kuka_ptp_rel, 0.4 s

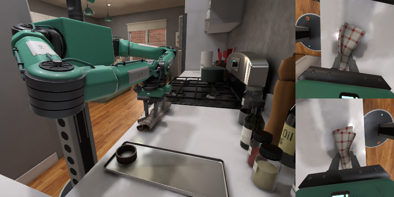R joints 72 28 -87 114 72 -90 -6, 470 -49 49, 1 2 -100, -100 -2 -1, 33. L joints 79 32 -97 115 75 -83 -4, 472 82 38, 1 1 -100, 100 2 1, 23. Torso joints 725. Base. Camera 704 -613 320, -38 87 -30, 92 39 -4

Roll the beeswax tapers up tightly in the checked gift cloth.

R: PTP_REL {A1 1.44, A2 3.47, A3 1.73, A4 4.10, A5 2.46, A6 -1.70, A7 0.27}
R: GRIP(30.1)
L: PTP_REL {A1 -0.01, A2 0.04, A3 0.01, A4 -0.05, A5 0.03, A6 0.03, A7 -0.08}
L: GRIP(18.3)
